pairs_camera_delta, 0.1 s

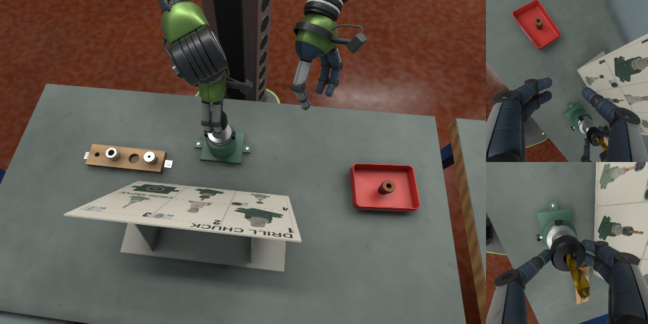R -64 -105 696, 0 57 82, -14 82 -56, 43, tips 0 -31 145, 12 29 146, -12 29 146. L 146 -135 578, 15 73 66, -71 55 -44, 45, tips 0 32 145, 12 -30 146, -12 -30 146. Base. Camera 762, -3 -38 -93

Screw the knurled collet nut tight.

R: position x=+2 y=-1 z=+0 rotation rx=+1.0 ry=+13.7 rz=+31.7 grip=-16 thumb thumb_x=+0 thumb_y=+12 thumb_z=-3 index index_x=+0 index_y=-9 index_z=-2 middle middle_x=+0 middle_y=-9 middle_z=-2 | L: position x=+0 y=+0 z=+0 grip=+1 thumb thumb_x=+0 thumb_y=+0 thumb_z=+0 index index_x=+0 index_y=+0 index_z=+0 middle middle_x=+0 middle_y=+0 middle_z=+0 | base forward=+0 left=+0 turn_left=+0.0
